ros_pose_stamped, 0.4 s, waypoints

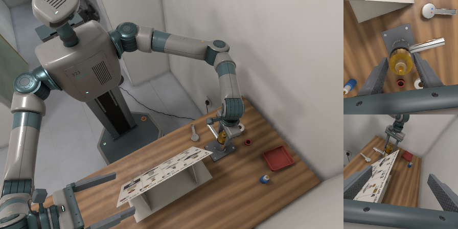R 693 -136 445, 12 88 -47, 96 2 28, 128. L 672 345 146, 0 0 -100, -96 29 0, 59. Base. Camera 905 -41 1078, -45 25 -86, 59 81 -8
right_pose: {position: {x: 0.6933, y: -0.1359, z: 0.4451}, orientation: {x: -0.547, y: -0.660, z: -0.436, w: 0.274}}
right_gripper: {position: 0.1280}
left_pose: {position: {x: 0.6721, y: 0.3453, z: 0.1457}, orientation: {x: 0.597, y: -0.802, z: 0.002, w: 0.001}}
left_gripper: {position: 0.0590}
base: {forward: 0.0000, left: 0.0000, turn_left: 0.000}

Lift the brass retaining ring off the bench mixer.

right_pose: {position: {x: 0.6933, y: -0.1359, z: 0.4451}, orientation: {x: -0.547, y: -0.660, z: -0.437, w: 0.273}}
left_pose: {position: {x: 0.6721, y: 0.3453, z: 0.1465}, orientation: {x: 0.596, y: -0.803, z: 0.002, w: 0.001}}
left_gripper: {position: 0.0232}
base: {forward: 0.0000, left: -0.0001, turn_left: 0.000}
